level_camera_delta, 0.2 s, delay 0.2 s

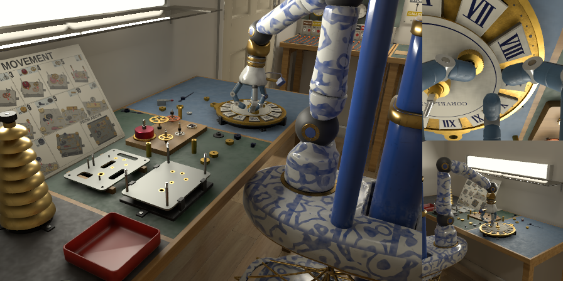R 131 439 1208, -9 100 -4, -81 -10 -57, 29, tips 0 -27 135, 18 8 131, -18 9 131. Base. Camera 1269, 1 41 91, 100 -2 0

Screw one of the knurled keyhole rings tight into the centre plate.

R522510512507442492499t500503499i501500500m500500500 B500500500
